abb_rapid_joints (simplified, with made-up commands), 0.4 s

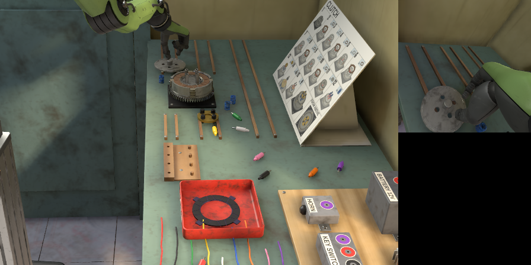R joints 15 27 62 -47 49, 540 -456 61, 9 2 -100, 67 -74 5, 13, tips 15 27 125, 15 66 125, 6 44 74, -10 40 66. Torso joints 918. Base. Camera -1152 -595 814, 85 2 -53, 5 -100 3
MoveAbsJ [14.7,26.6,62.5,-47.1,49.4], v10, fine, tool0;
g_MoveTo 12.9;
Set_thumb [14.7,27.0,124.6];
Set_index [15.3,66.2,125.1];
Set_middle [6.4,43.6,74.4];
Set_ring [-9.9,40.5,65.8];
Set_torso [918.3];
Set_base [0.0,0.0,0.0];

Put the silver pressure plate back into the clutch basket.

MoveAbsJ [17.7,24.7,56.9,-42.8,45.7], v60, fine, tool0;
g_MoveTo 12.6;
Set_thumb [15.2,28.0,124.0];
Set_index [15.2,66.6,125.1];
Set_middle [6.4,43.5,74.5];
Set_ring [-9.9,40.5,65.9];
Set_base [-0.2,0.0,0.0];
